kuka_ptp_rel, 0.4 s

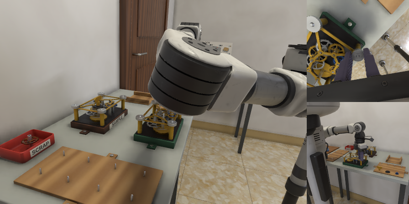R joints -49 97 71 135 72 98 130, 546 -108 80, 1 0 -100, -62 -78 0, 23. Torso joints 525. Base. Camera 470 513 294, 25 -91 -33, -96 -29 6

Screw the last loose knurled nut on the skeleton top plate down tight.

PTP_REL {A1 1.10, A2 -3.11, A3 -1.28, A4 0.11, A5 1.42, A6 2.93, A7 25.24}
GRIP(12.5)
